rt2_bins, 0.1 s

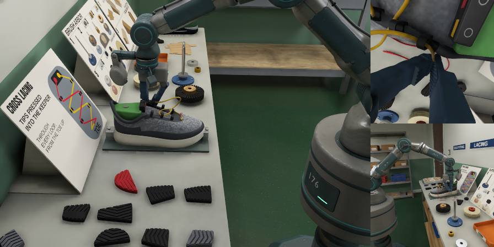R 610 -314 922, -1 -4 -100, 93 -37 1, 0. Base. Camera 849 650 1502, -29 -79 -54, -94 34 2

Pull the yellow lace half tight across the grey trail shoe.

0 128 120 132 124 128 140 255 128 128 128
